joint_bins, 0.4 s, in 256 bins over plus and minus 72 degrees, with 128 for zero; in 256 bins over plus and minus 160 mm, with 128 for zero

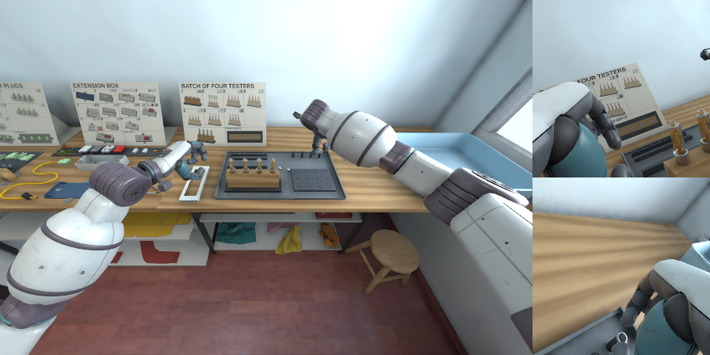R joints 96 33 -67 80 31 -100 95, 902 -258 39, 1 -1 -100, 53 -85 1, 11, tips 25 36 133, 26 81 136, 9 54 93. L joints 39 42 -7 128 37 -51 32, 703 218 134, 45 -40 -80, -85 7 -51, 10, tips 24 -36 133, 26 -80 135, 9 -54 92. Torso joints 392. Base. Head 0 45. Camera 232 0 544, 71 0 -71, 0 -100 0

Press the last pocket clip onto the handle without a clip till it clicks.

128 128 128 128 128 128 128 9 128 130 128 129 121 128 128 128 128 128 128 128 128 128 128 128 22 128 128 128 128 128 128 128 128 128 128 128 128 128 128 128
